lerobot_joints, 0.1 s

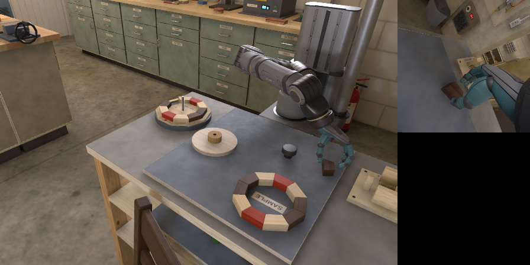R joints -144 -69 -84 98 -45 60 -58, 427 256 47, 19 8 -98, -37 93 0, 40, tips 13 13 105, 18 66 105, 4 66 105. Torso joints 428. Base. Camera 1136 350 535, -66 -52 -55, -63 78 1
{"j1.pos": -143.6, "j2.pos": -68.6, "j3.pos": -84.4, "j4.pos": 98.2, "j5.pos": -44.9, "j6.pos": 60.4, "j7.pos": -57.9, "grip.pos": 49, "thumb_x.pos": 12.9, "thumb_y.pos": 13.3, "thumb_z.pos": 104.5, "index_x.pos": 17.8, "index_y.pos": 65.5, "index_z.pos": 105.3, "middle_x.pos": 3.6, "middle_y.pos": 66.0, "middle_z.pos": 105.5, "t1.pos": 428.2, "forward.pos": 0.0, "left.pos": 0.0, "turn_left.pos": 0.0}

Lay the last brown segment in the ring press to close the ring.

{"j1.pos": -143.5, "j2.pos": -69.4, "j3.pos": -85.9, "j4.pos": 99.2, "j5.pos": -45.6, "j6.pos": 58.8, "j7.pos": -58.4, "grip.pos": 21, "thumb_x.pos": 12.8, "thumb_y.pos": 25.6, "thumb_z.pos": 104.5, "index_x.pos": 17.8, "index_y.pos": 53.3, "index_z.pos": 105.3, "middle_x.pos": 3.6, "middle_y.pos": 53.7, "middle_z.pos": 105.5, "t1.pos": 428.3, "forward.pos": 0.0, "left.pos": -0.1, "turn_left.pos": 0.0}
